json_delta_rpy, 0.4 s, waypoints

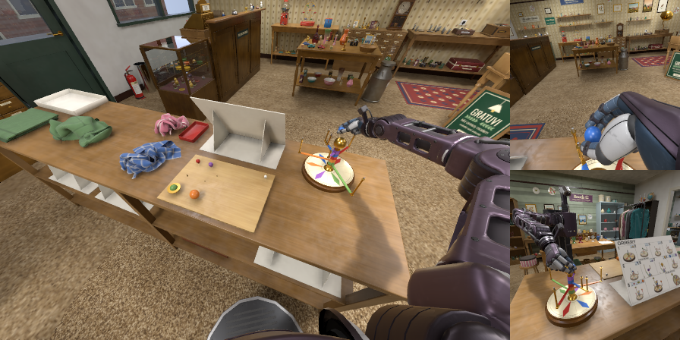R 641 -456 200, 53 46 -71, 66 -75 0, 16, tips 13 24 104, 20 52 105, 5 54 105, -9 36 48, -18 35 43. Base. Head -10 47. Camera 130 -17 588, 67 -12 -73, -17 -98 0

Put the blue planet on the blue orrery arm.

{"arm": {"position": {"x": 20.2, "y": 17.9, "z": -9.1}, "grip": 0.01, "thumb": {"thumb_x": 0.7, "thumb_y": 7.0, "thumb_z": -1.9}, "index": {"index_x": -0.7, "index_y": -4.1, "index_z": -1.7}, "middle": {"middle_x": 0.0, "middle_y": -4.1, "middle_z": -1.0}, "ring": {"ring_x": -0.2, "ring_y": 0.2, "ring_z": -0.2}, "little": {"little_x": 0.3, "little_y": 0.0, "little_z": -0.1}}}
